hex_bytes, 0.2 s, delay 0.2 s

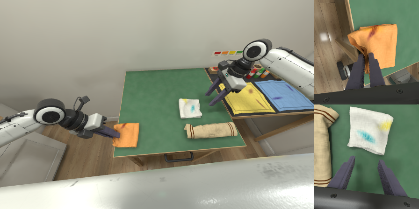R 278 429 346, -19 98 0, -3 0 100, 56. L -197 493 170, 43 90 3, 90 -43 7, 11. Base. Head -6 54. Camera 1321, 0 81 58, 100 0 0

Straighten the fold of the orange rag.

8008008008008008009097FE84B7A9800800800F00800800800800800
